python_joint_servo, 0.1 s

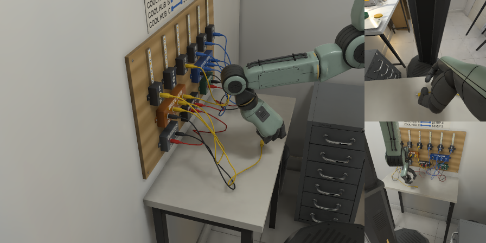R joints -42 2 80 -7 -111 -125, 327 130 77, 34 -49 -80, -93 -3 -38, 7, tips 22 38 128, 24 75 130, 8 52 90, -13 49 79. Torso joints 821. Base. Camera -223 1051 780, 61 -59 -53, -72 -69 -6
arm.servo_j([-0.740, 0.042, 1.395, -0.114, -1.943, -2.181])
arm.gripper.move(0.007)
arm.move_thumb(0.022, 0.038, 0.128)
arm.move_index(0.024, 0.075, 0.130)
arm.move_middle(0.008, 0.052, 0.090)
arm.move_ring(-0.013, 0.049, 0.079)
torso.move(0.821)
base.move(0.000, 0.000, 0.000)

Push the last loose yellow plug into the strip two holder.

arm.servo_j([-0.788, 0.087, 1.263, -0.179, -1.950, -2.464])
arm.move_thumb(0.023, 0.038, 0.128)
